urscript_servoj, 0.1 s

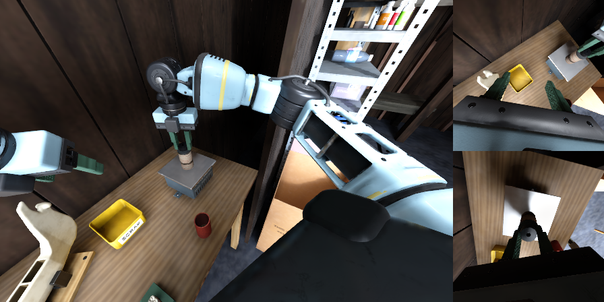R joints 123 25 -86 77 -85 99 90, 581 -146 179, 0 0 -100, -61 -79 0, 31. L joints 123 34 -71 117 -103 92 60, 505 88 265, 51 -19 -84, -35 -94 0, 73. Torso joints 413. Base. Camera 181 -47 479, 64 -43 -64, -56 -83 0
servoj([2.1539, 0.4424, -1.4972, 1.3417, -1.4820, 1.7237, 1.5713]) # right
rq_move(183) # right
servoj([2.1487, 0.5942, -1.2442, 2.0335, -1.8047, 1.6071, 1.0470]) # left
rq_move(86) # left
set_torso([0.413])
set_base([0.000, 0.000, 0.0000])

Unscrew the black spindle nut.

servoj([2.1418, 0.4469, -1.4768, 1.3478, -1.4938, 1.7288, 1.0936]) # right
rq_move(255) # right
